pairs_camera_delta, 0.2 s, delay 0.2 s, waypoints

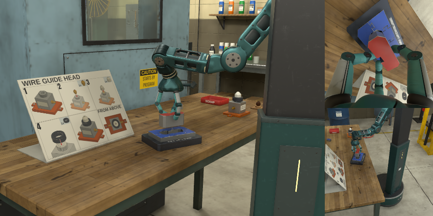R 32 26 1406, -2 99 12, -52 10 -85, 33, tips 0 -16 146, 36 21 154, -15 8 146. Base. Camera 460, 2 -97 -23

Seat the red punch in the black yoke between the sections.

position x=-1 y=+19 z=-1 rotation rx=+0.2 ry=-0.2 rz=-0.3 grip=-15 thumb thumb_x=+0 thumb_y=+15 thumb_z=-9 index index_x=-50 index_y=-29 index_z=-32 middle middle_x=+20 middle_y=-11 middle_z=-15 | base forward=+0 left=+0 turn_left=+0.0
